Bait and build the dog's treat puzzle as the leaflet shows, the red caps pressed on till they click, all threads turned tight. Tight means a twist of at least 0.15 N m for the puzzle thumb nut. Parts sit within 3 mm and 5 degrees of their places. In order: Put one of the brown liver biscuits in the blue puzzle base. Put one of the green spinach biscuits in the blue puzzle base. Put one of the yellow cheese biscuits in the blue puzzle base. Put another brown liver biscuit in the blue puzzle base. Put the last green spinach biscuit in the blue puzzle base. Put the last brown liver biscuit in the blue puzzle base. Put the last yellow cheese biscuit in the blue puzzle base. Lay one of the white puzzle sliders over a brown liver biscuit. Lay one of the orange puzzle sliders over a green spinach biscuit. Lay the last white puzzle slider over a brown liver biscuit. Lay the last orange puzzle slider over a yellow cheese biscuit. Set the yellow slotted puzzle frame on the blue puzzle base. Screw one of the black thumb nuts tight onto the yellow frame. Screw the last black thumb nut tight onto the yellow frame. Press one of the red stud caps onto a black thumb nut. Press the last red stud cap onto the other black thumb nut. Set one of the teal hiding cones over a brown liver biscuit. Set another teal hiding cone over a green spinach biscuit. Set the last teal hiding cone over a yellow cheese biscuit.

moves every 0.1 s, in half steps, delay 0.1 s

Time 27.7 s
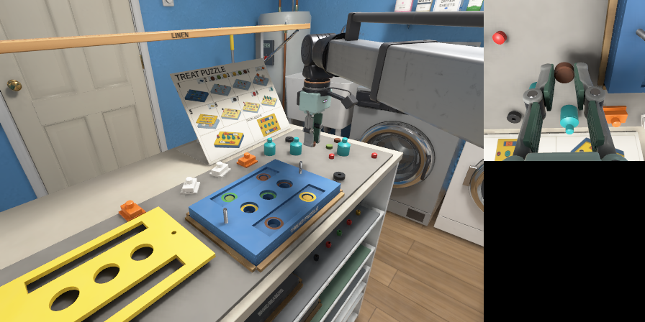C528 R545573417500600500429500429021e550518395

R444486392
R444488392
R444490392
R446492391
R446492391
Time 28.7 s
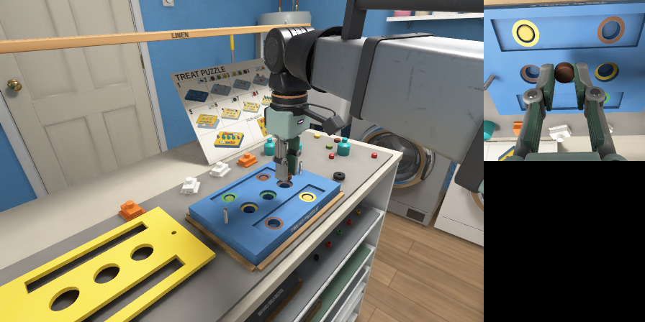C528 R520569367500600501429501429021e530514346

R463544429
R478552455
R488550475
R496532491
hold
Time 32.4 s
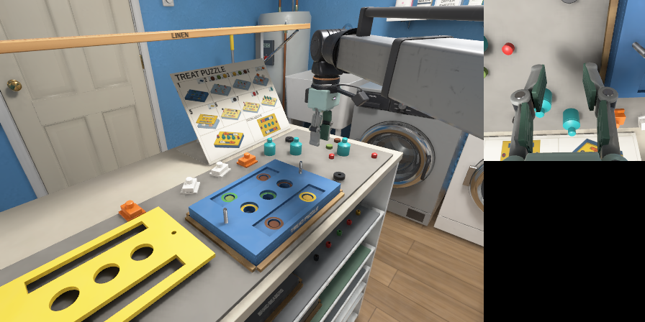C528 R552572420499600499429499429040e556516395

R564508607
R562516603
R555534593
R547552577
R532560551
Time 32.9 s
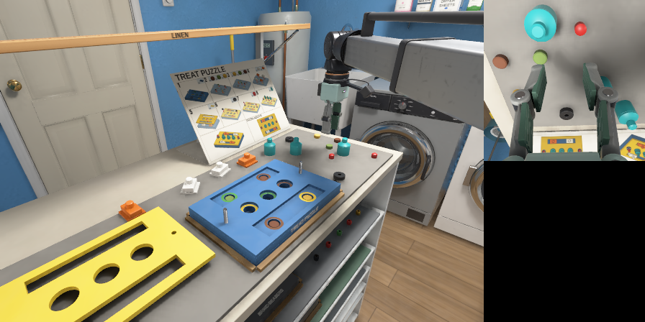C528 R566575444499600499429499429040e568518419

R516554528
R507536510
hold
hold
hold
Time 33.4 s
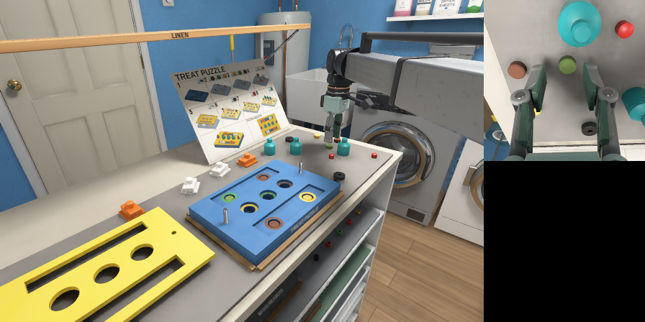C528 R571585451499600500429499429040e572528426

hold
R494512501
R487522500
R487530502
R494528501
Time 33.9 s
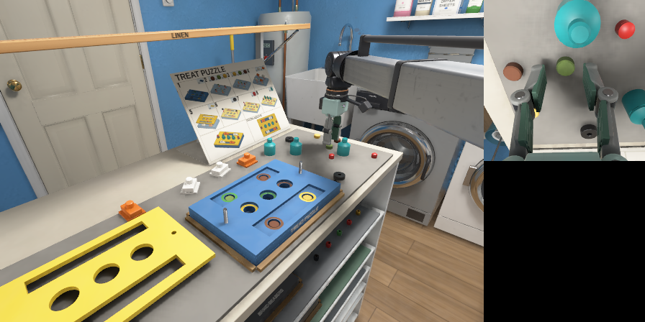C528 R569587451500600500429499429040e571529426

R500520500
R500512500
hold
R500502500
R500500500500500500480
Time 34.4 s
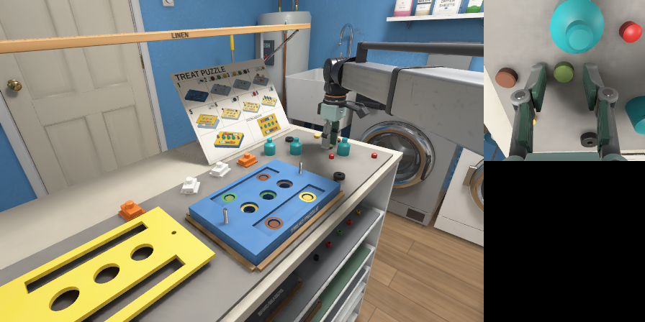C528 R569591451500600500429500429040e571533426

hold
hold
hold
hold
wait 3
R493474490
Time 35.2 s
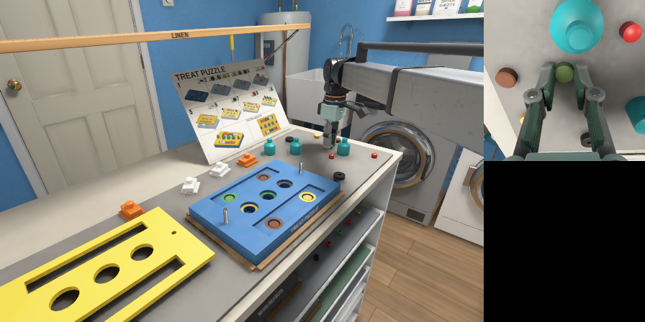C528 R569591451500600500429500429021e571533426

R485448478
R463432452
R445438429
R431450409
R427462402
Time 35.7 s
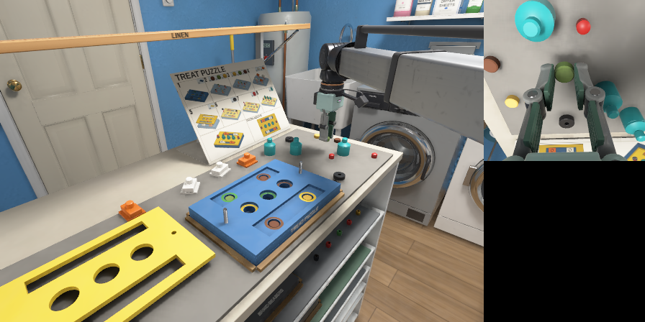C528 R562579441500600500429500429021e565524419

R423472400
R421476399
R420480397
R420484397
R423484398500500500500
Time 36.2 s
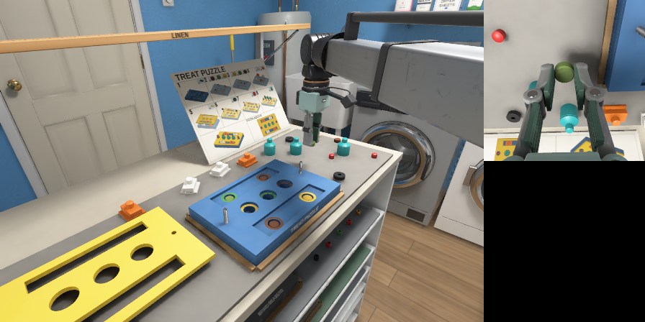C528 R544573418500600500429500429021e550518396

R421484399
R423484398
R422486396
R422490396
R423500398
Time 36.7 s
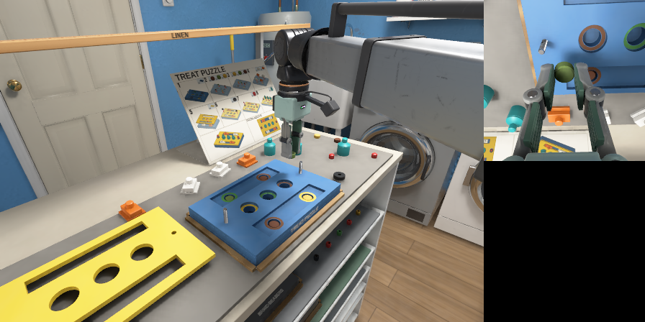C528 R526570394500600501429500429021e535515372

R431520411
R444540427
R463550452
R479550475
R491534491
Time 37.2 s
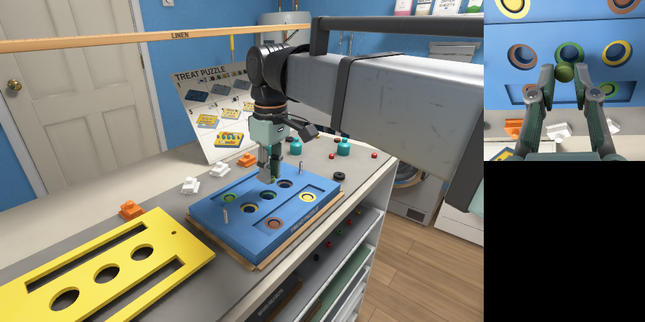C528 R513576377500600500429500429021e523519354

hold
hold
hold
R500508500
R500516500
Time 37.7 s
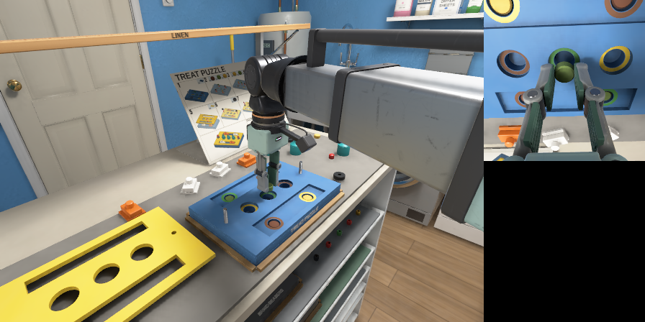C528 R512579376500600500429500429021e523523353

R500524500
R501524502
R501516502
R500508500500500500509
hold
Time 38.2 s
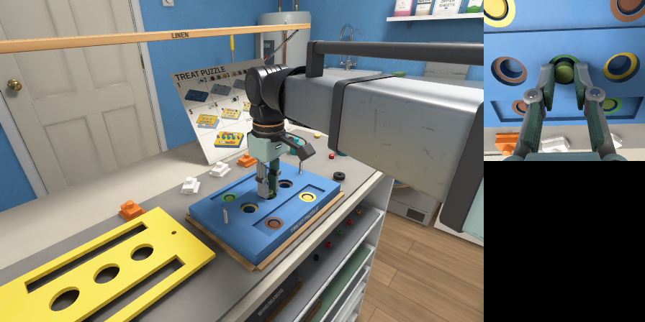C528 R512584377500600500429500429021e523526354

hold
hold
hold
hold
R506472508
R514448520500500500503
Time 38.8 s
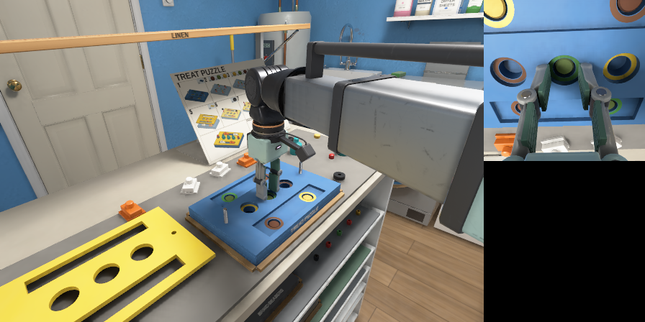C528 R512584376500600500429500429030e523526354

R536436545
R556446568500500500505
R570462588
R577480598
R581494600
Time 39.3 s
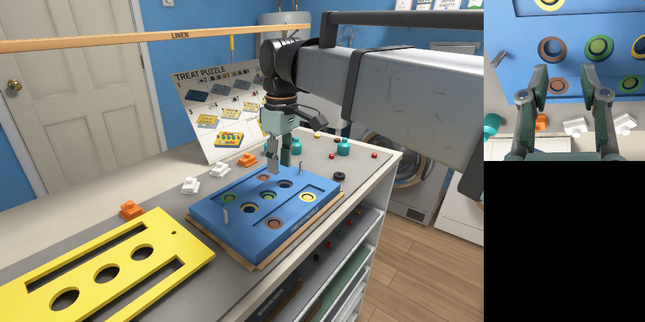C528 R521573388500600500429500429035e530517364

R581502600500500500504
R581508600
R580510599
R581512600
R581514600
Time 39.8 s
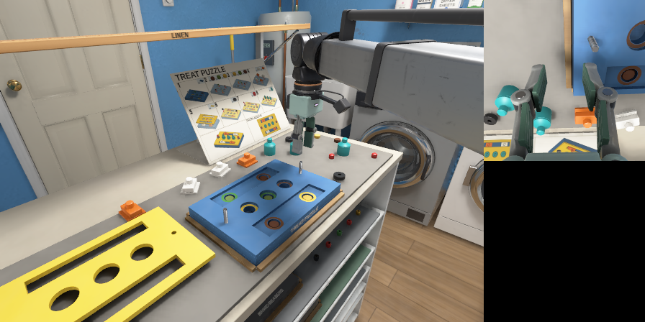C528 R541573413499600500429499429039e548517391

R581514600
R580514599
R580514599
R581514600
R581514600
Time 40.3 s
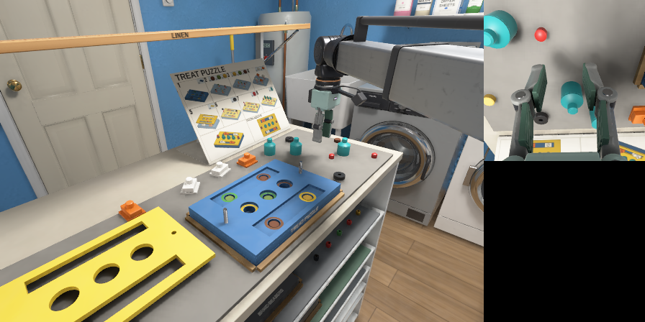C528 R558576434499600500429499429039e561520409

R580516599
R576520594
R569524586
R553530567
R536534545
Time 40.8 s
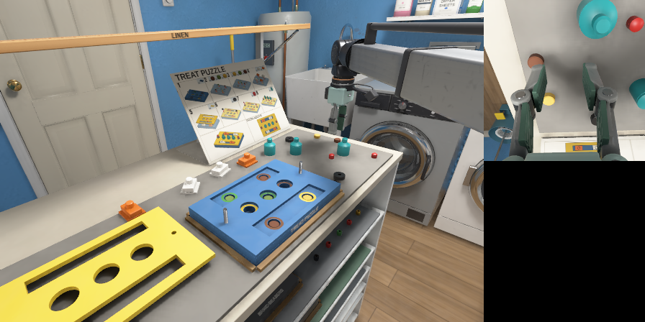C528 R576580456499600500429499429039e577523431

R518526522
hold
R503502501
hold
R500500500
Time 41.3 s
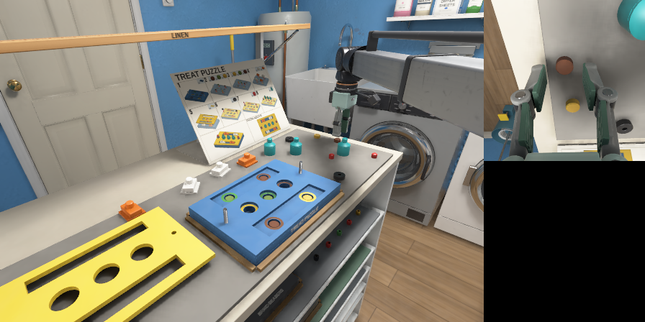C528 R581585462499600500429500429039e581528437

R498502501
R496512504
R493522508
R492528506
R495526503
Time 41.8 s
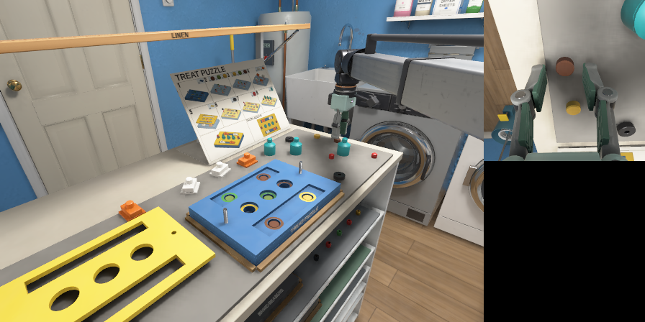C528 R580587463499600500429500429039e580529438

R500520500
R502512499
R500506500
R500502500
R500500500500500500481
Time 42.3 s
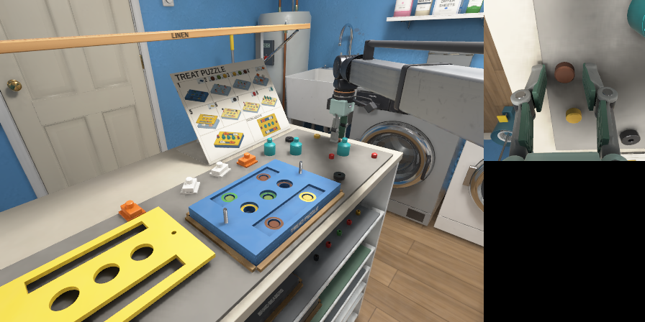C528 R580591463499600500429500429039e580533438

hold
hold
R500500500
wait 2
R490476489
R480454472
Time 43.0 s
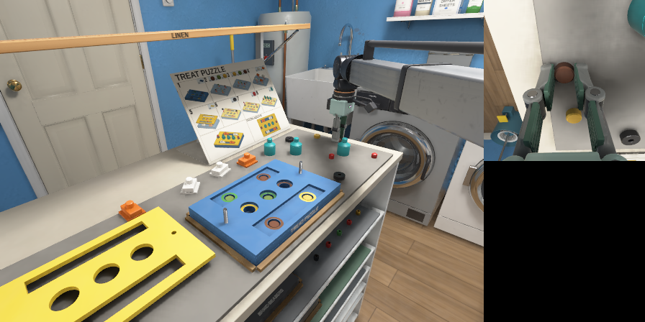C528 R580591463499600500429500429021e580532438

R459444444
R443450421
R430458408
R423466400
R425472399
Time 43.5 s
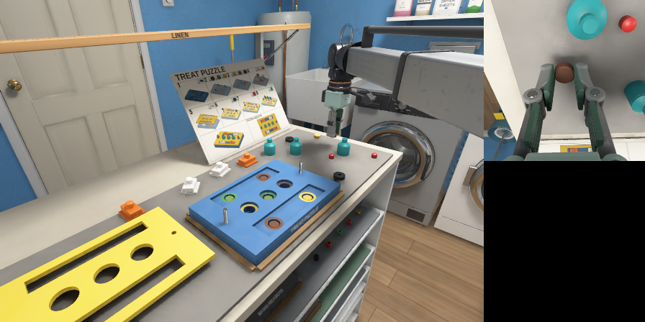C528 R570580450500600500429500429021e571524425

R423476398
R424476397
R423480398
R425480399
R423480398
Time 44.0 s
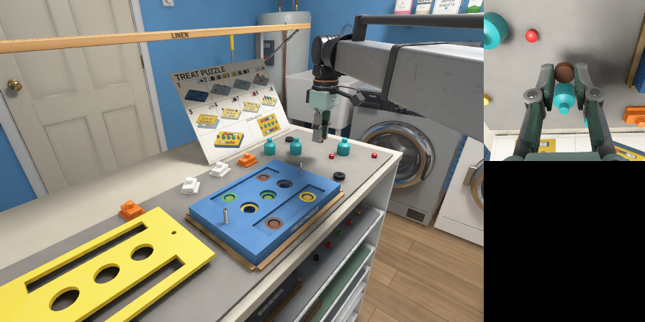C528 R552575426500600500429500429021e556518401

R423480398
R423480398
R423486398
R425494399
R433516410
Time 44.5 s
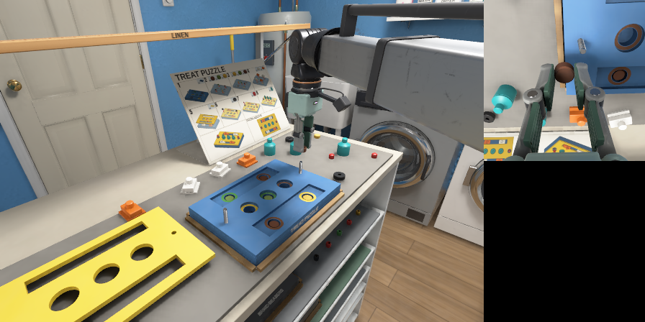C528 R533570400500600501429500429021e538515374

R446536426
R463550452
R480548474
R493532490
hold
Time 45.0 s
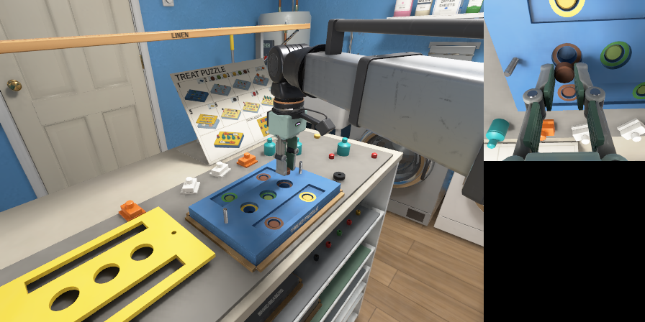C528 R523577388500600500429500429021e532521364

R498502501500500500500
R500500500
hold
R500502500
R500510500
R500518500
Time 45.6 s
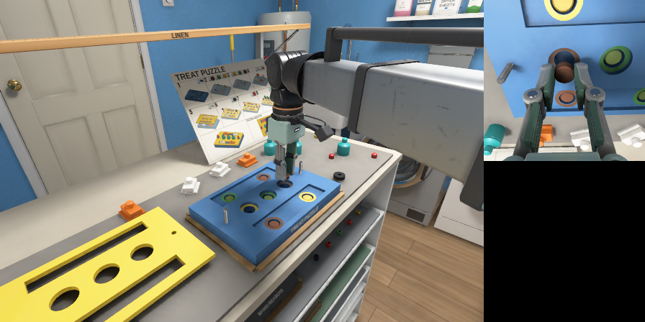C528 R523580387500600500429500429021e532523364

R500522500
R500522500
R500516500
R500510500500500500509
hold
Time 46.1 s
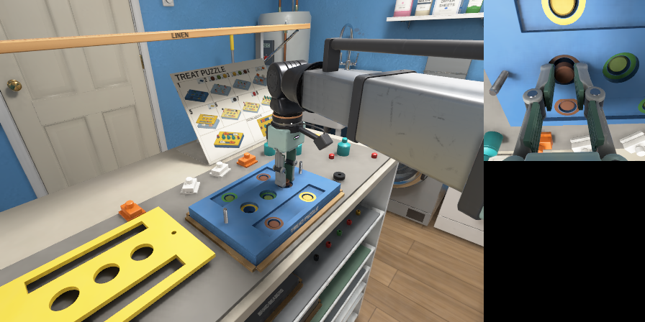C528 R523584387500600500429500429021e532526364

hold
hold
hold
hold
R503470505
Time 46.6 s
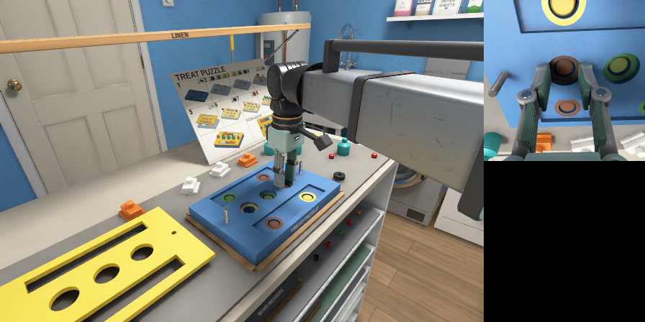C528 R523584387500600500429500429030e532527364

R507442514500500500503
R521424539
R536430567500500500505
R547450595
R553472608
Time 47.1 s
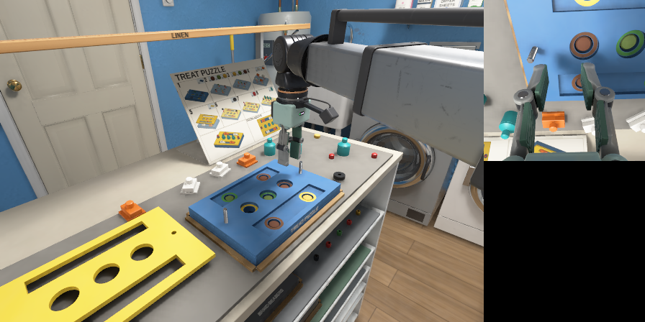C528 R528571396500600500429500429035e534517370

R557494615
R559508614500500500504
R559516614
R559522614
R557524615
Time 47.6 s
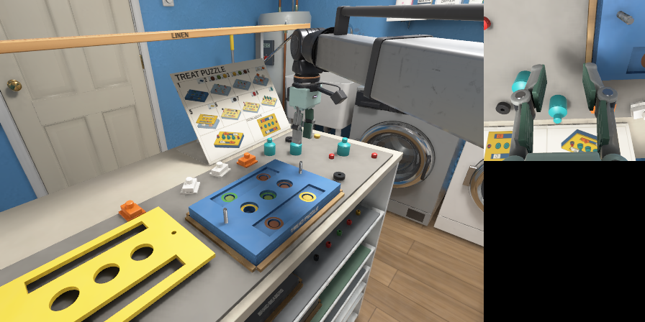C528 R540571422499600500429499429039e545515395

R557524615
R556524613
R558526612
R558526612
R558526612
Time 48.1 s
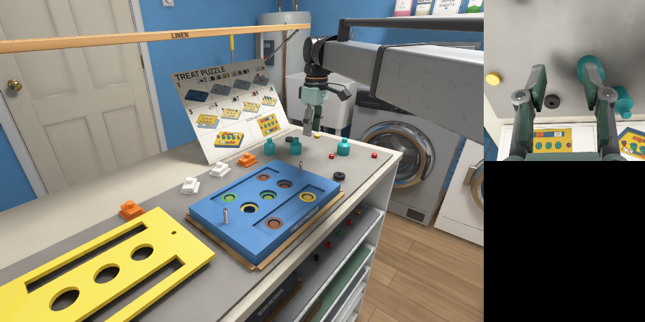C528 R554577448499600500429499429039e556520421

R553526608
R550528600
R540528581
R531528558
R516520532
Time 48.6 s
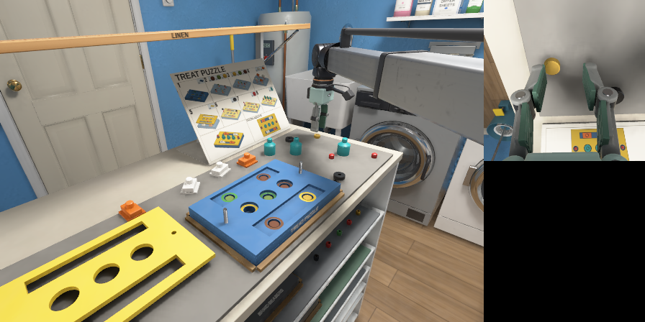C528 R565583471499600500429499429039e566525444

hold
hold
hold
R496510502
R492522506
R492528506
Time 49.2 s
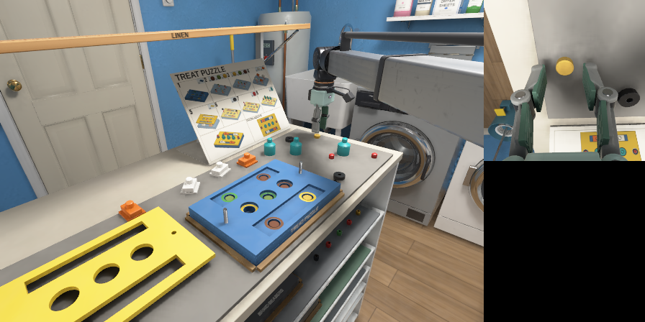C528 R566585473500600500429500429039e568528448

R496528504
R500520500
R500514500
hold
hold
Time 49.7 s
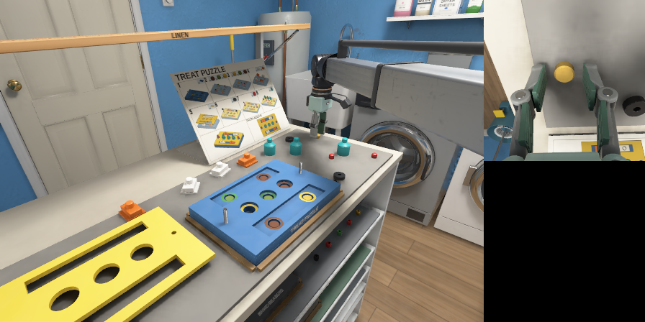C528 R565591474500600500429500429039e567533449

R500500500500500500481
hold
hold
hold
hold
